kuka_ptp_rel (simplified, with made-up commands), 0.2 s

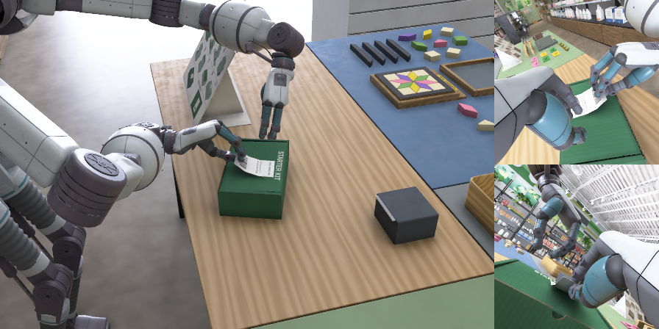R joints 81 37 -109 118 -31 -98 109, 669 -75 123, 77 -11 -63, 62 -9 78, 0, tips 21 47 153, 29 63 154, 6 65 154. L joints 87 28 -75 71 111 -71 -49, 745 2 155, -23 -8 -97, -5 100 -7, 25, tips 21 -35 153, 30 -81 155, 6 -80 154. Torso joints 523. Base. Camera 713 -1281 941, -1 82 -58, 100 -1 -4

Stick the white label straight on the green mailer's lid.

R: PTP_REL {A1 0.29, A2 0.47, A3 1.43, A4 0.69, A5 4.29, A6 1.58, A7 -1.24}
L: PTP_REL {A1 0.01, A2 -0.07, A3 0.00, A4 -0.14, A5 0.02, A6 -0.04, A7 -0.06}
